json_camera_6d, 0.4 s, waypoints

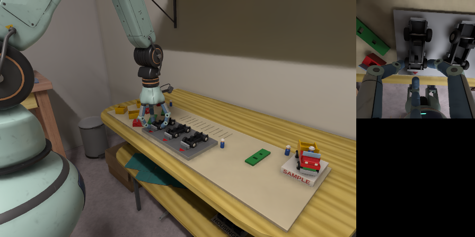R -92 19 778, 2 91 41, 25 40 -88, 46, tips 0 -33 147, 30 17 147, -21 12 145. Base. Camera 384, -2 -91 -41
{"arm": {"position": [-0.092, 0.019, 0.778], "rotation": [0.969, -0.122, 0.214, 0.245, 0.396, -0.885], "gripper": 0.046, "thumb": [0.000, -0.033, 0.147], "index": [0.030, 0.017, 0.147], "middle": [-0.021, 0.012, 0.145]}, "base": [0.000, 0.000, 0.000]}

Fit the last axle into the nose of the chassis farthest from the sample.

{"arm": {"position": [-0.092, 0.018, 0.778], "rotation": [0.969, -0.121, 0.214, 0.245, 0.396, -0.885], "gripper": 0.047, "thumb": [0.000, -0.035, 0.147], "index": [0.032, 0.018, 0.147], "middle": [-0.022, 0.013, 0.145]}, "base": [0.000, 0.000, 0.000]}
